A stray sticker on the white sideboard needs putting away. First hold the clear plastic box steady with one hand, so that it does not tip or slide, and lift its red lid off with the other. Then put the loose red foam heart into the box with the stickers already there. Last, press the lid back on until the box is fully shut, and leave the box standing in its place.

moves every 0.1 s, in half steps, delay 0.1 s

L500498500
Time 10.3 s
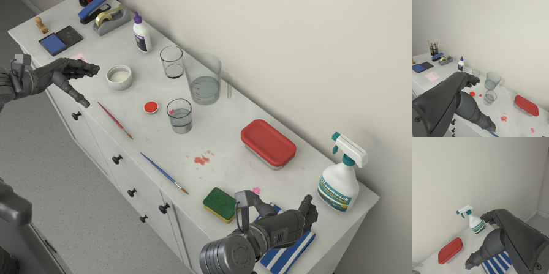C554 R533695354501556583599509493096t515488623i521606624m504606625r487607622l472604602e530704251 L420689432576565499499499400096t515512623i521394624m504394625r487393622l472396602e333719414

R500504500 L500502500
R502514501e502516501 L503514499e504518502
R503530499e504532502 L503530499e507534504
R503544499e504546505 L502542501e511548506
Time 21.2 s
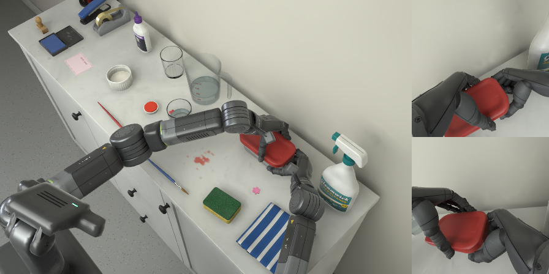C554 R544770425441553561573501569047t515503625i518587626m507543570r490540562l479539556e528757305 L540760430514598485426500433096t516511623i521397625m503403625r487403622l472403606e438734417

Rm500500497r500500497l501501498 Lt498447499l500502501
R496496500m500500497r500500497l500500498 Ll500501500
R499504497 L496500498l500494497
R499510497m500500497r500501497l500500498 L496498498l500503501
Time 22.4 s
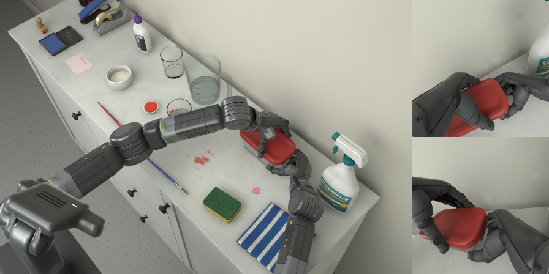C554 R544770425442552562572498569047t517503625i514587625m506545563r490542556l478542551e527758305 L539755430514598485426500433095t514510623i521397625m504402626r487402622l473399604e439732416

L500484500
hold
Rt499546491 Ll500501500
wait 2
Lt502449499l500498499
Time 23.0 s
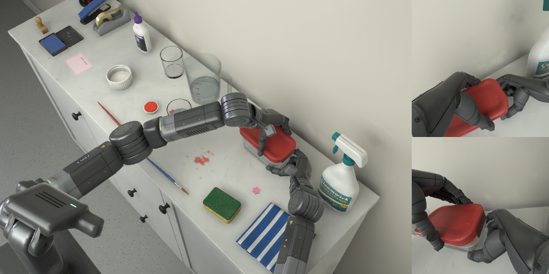C554 R544770425442552562572498569047t517503624i515587625m506545563r490543556l478542551e527758306 L539753430513598485426500433096t514510623i521397625m504401626r487402622l472397602e439730416

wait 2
L500496500
hold
Rt498546491i505454488
hold
R499516497t497540494i505460492 L490498497t502456501i498519504m501513500
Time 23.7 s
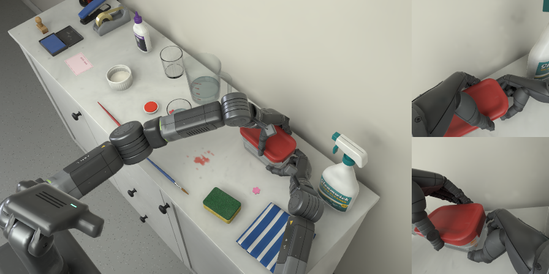C554 R544770425442552562572498569047t516503624i515587625m506545563r490543556l478542551e527758306 L539752430513598485426500433096t514510623i521397625m504401626r487402622l472395601e440730416

R499512497t496535496i504465494 L478494491t502462503i498516504m501512500r500506501
R499506497t495531497i503468496 L456490484t501466503i498514503m501511500
R499502497t495529497i501471496 L434486475t500468503i499512503m501510500r501505501
Rt495527498i501473497 L416488467t499470503i499512503m501509500l500499500e436522546
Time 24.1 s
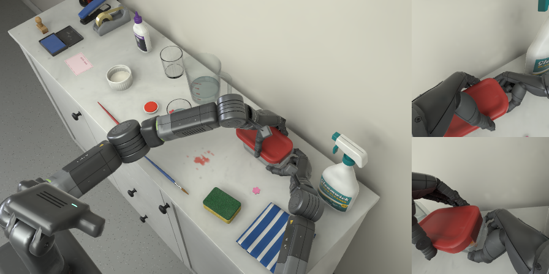C554 R544770425441552562573500569048t516503624i517586625m506545563r490543556l478542550e527758306 L535752428513598485426500433096t515510623i521397625m504401626r487402622l472395601e436732419

Rt496526498i501475497 L406494465t499472503i499511503r501504500e430524545
Rt497525498 L404504464t499473504e429528537
R499504497t497524499i501476498 L403516461498502499500t499474504i499510503m501509500l500501501e429534533
Rt498523499 L424538469t499475504
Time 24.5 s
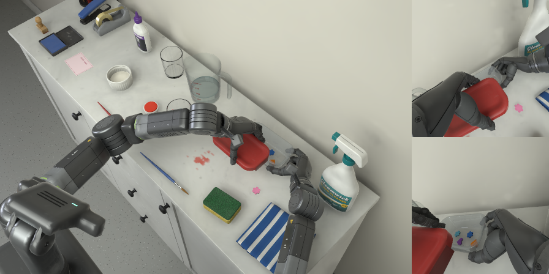C554 R544770425441552562573500569048t514503624i516587625m506545563r490543556l478542550e527757306 L517751421514598485426501433096t515510623i521397625m504401626r487401622l472394601e421737428

Ri501477498 L453568482t499475503l500502501
L478578491
L493566496i499509502m501508500r500505501l500502501
L497548496l500502501
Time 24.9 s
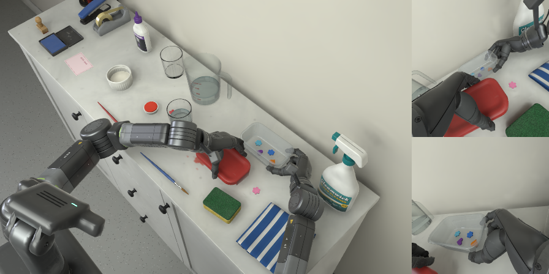C554 R544770425441552562573500569048t514502624i516587626m506545563r490543556l478542550e527757306 L505765417515598485426501433096t515510623i521397625m504401626r487401622l473398604e410749430

Rt499523499 L498534499l500502501
Ri501478498 L498520499t499488502i500505501m500504500r500502500l499500500
Lt500499500i500499500m500499500r500499500l500498499
Lt500500501m500498500r500498500l500497498
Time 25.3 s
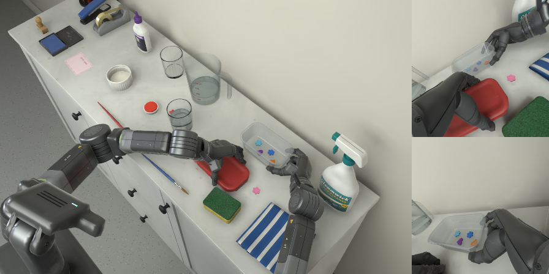C554 R544770425441553562573500569048t514502624i516587626m506545563r490543556l478542550e527757306 L505771417515598485425501433096t515512623i521397625m504402626r487402622l473401605e408751430

Lt500501500i500497499m500497500r500497500l500496498
Lt500501500i500497499m500497500r500497500
Lt500501500i500496499m500496501r500497500l499496498
L500502500t500502499i500495497m500492499r500493499l499496497
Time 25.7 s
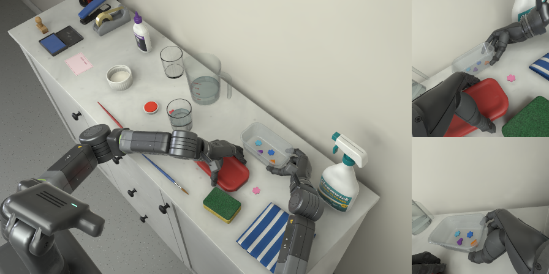C554 R544770425441552562573500569048t514502624i516587626m506545563r490543556l478542550e527757306 L505771417515598485425501433096t515514622i521395624m504400625r487399622l473398603e408751430

Lt500501500i500497498m500491499
L500496500t500499500i500499499m500491498
Rt500522500 L499480497i500499500
L499458497m500499500
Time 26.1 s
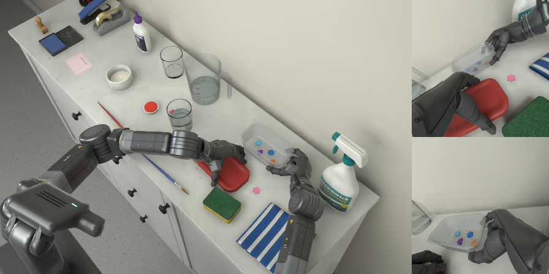C554 R544770425441552562573500569048t515502624i516587626m506545563r490543556l478542550e527757306 L505771417514598485425500433096t515515622i521395625m504390624r487392621l473397603e409751430

L499438497m500502501l499497499
L499438497m500503501
L501450498e512470504
L500470500
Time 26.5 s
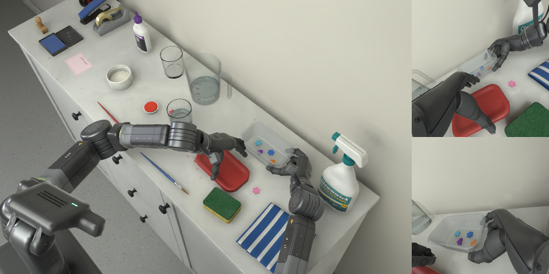C554 R544770425441553562573500569049t515502624i517587626m506545563r490543556l478542550e527757306 L506759416514598484426500433096t515514622i521393624m504391625r487392621l472395602e412745431

L498486499m500501500
hold
hold
hold
Lm500501500
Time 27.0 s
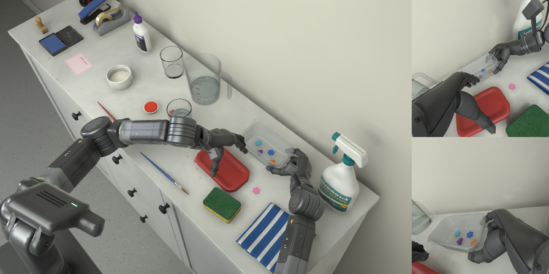C554 R544770425441553562572500569049t515502624i517587626m506545563r490543556l478542550e527757306 L506757417514598485425500433096t515514622i521393624m504392625r487392621l472395601e412743431

Li499500500m500515500r500508501l500502501
Lt500499501i496501500m500548486r500533498l501517506
Li495501500m501559462r502560475l506552499
Rt501523499i500478498 Lm502544453r503558451l507564472
Lm502518463r500534453l505546454
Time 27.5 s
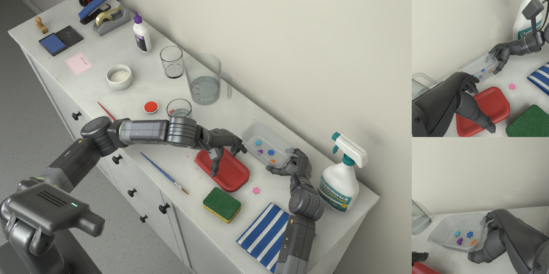C554 R544770425441553562572500569049t515502624i517587626m506545563r490543556l478542550e527757306 L506757416514598485425500433077t515512623i517394624m505448601r490441609l476430607e412743431

Lr500509472l501516460
Ll501501483
Lr501500497l501499495
L493494505500498500500t500490502i499505502r501499495l501500497
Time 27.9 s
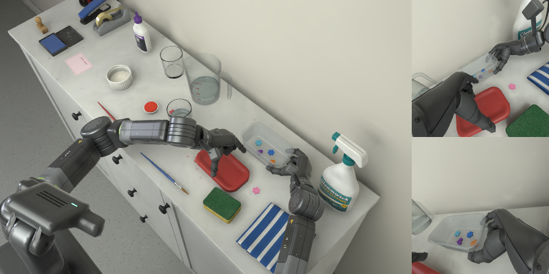C554 R544770425441553562572500569049t515502624i516587625m506545563r490543556l478542550e527757306 L506757416514598485425500433073t515512623i516394624m506456575r489460571l478461562e412743431

L483486516500496500500t500484502i499511502
L466474530502494501500t500485500i500511502l500500499
L449464546502492501500t500489495i500512499r500500499
L436456557501490503500t500491489i500510492
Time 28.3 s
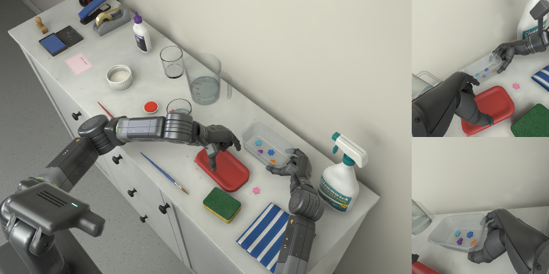C554 R544770425441553562572500569049t516502624i516587625m506545563r490543556l478542550e527757306 L502754420514598485427500431054t515498625i515404626m506456574r490460566l479461559e409742432

L431452563501488503500t501489483i500510488
L431454568503488504500t501491487i501511484
L431460572503488504500t501489492i501511489e440474516
L429468576503488504500t500494497i501511494
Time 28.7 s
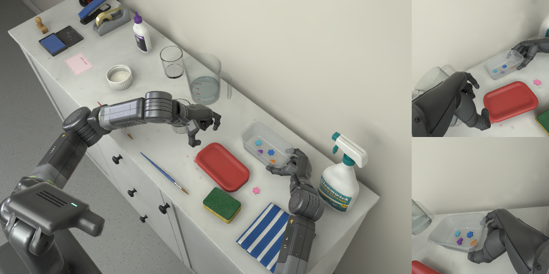C554 R544770425441553562572500569049t516502624i516587625m506545563r490543556l478542550e527757306 L486744435514598488434500425031t516484608i516421611m506456574r490460566l479461560e395736437

L430476579501486503500i500503498
L433486582501486503500t500497499i500504499
L435492586503486504500i500502500
L435496586503486504500
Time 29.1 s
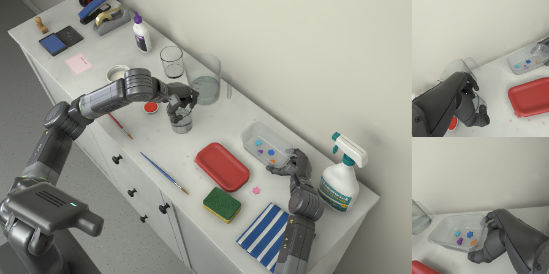C554 R544770425441553562572500569049t516502624i516587625m506545563r490543556l478542550e527757306 L471740453513599490442499419022t516479606i517428608m506456574r490460566l479461560e382734438

L436500584503486504500t500501500i500501500
L436504584503486504500t500497499i501505498m500500498r500500498l500499498
L437506587503486504500t500499500i500500499m500501500r500501500l501500500e461494498
L452524570504488502500i500499500r500500501e463496497
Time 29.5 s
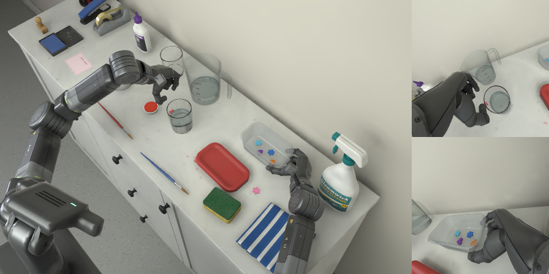C554 R544770425441553562572500569049t516502624i516587625m506545563r490543556l478542550e527757306 L457741472511599493450499413018t516476606i517432607m506456574r490460565l479461559e373733438

L475554543504492502500m500500501r500500501l500500501e473514495
L496576516
L512582499500498500500
L515572492
